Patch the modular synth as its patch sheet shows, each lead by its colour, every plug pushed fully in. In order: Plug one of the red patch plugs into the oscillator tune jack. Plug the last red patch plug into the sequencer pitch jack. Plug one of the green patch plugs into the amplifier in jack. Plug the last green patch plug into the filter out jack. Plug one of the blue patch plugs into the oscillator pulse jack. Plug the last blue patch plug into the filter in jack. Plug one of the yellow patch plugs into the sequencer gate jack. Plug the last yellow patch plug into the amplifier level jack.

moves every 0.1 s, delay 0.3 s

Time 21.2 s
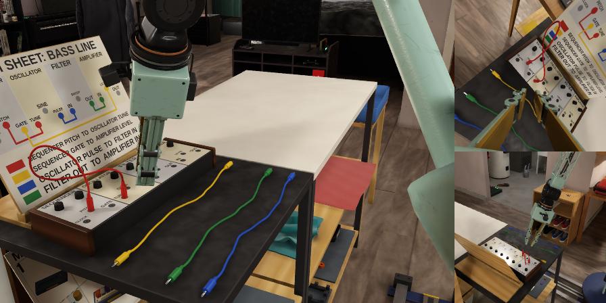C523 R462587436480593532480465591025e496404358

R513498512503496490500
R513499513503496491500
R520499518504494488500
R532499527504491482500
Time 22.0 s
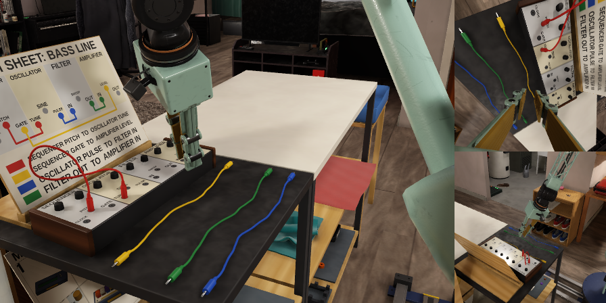C523 R481586451506591542446467578025e495406361

R541510538509490480500
R540514537509490481500
R538519535509489483500
R534526532509489484500
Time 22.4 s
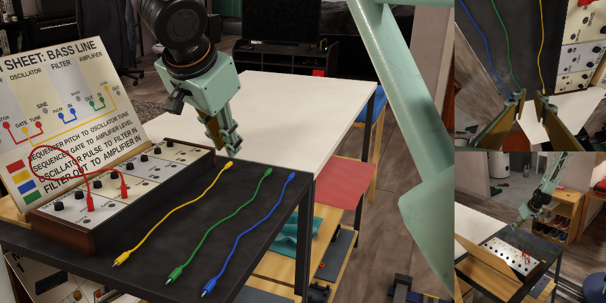C523 R502589469526580554424483563025e496417374

R527529524507491487500
R516530515504494492500
R508524507
R503516503
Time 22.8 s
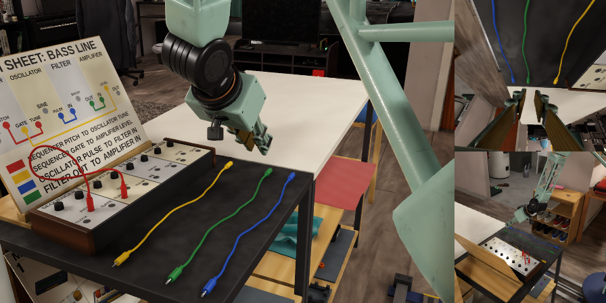C523 R517598483533568566412497548025e499433388

R501508500
hold
R500501500
hold
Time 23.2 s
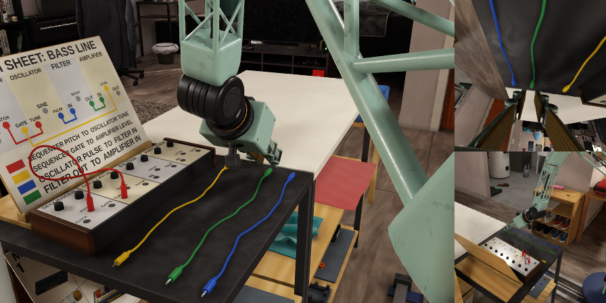C523 R520606487534565568411500545025e500440393

hold
R499503502
R498506503499501499500
R498508502
R499508500
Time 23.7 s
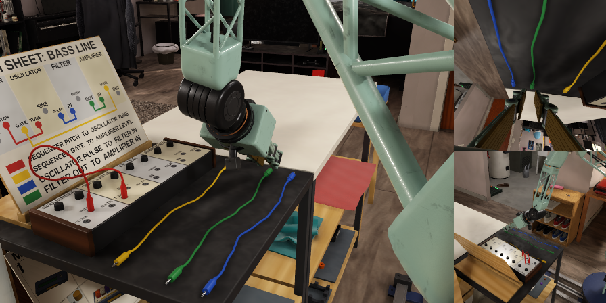C523 R521607487534564569411499545025e500441394

R500508500
R500509500
R500507500
R500505500500500500475
